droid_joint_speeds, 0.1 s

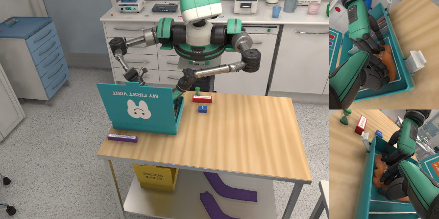R joints 80 70 -72 107 111 -54 -47, 507 -191 824, 4 12 -99, 30 95 12, 12, tips 15 33 125, 21 60 125, 4 60 125, -13 61 122, -27 63 109. L joints 102 20 -92 89 94 -56 -12, 513 -86 828, -2 9 -100, -21 97 9, 3, tips 15 -37 124, 21 -55 124, 4 -56 124, -12 -52 122, -28 -53 109. Torso joints 156. Base. Camera 1669 159 1739, -76 -20 -62, -20 98 -6

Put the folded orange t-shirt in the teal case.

[0.03, -0.01, -0.01, -0.02, -0.05, -0.07, 0.03, 0.87, 0.000, 0.000, 0.000, 0.000, 0.000, 0.000, 0.000, 0.000, 0.000, 0.000, 0.000, 0.000, 0.000, 0.000, 0.000, 0.00, 0.00, 0.00, 0.00, 0.00, 0.00, 0.00, 0.95, 0.000, 0.000, 0.000, 0.000, 0.000, 0.000, 0.000, 0.000, 0.000, 0.000, 0.000, 0.000, 0.000, 0.000, 0.000, 0.000, 0.000, 0.000, 0.00]
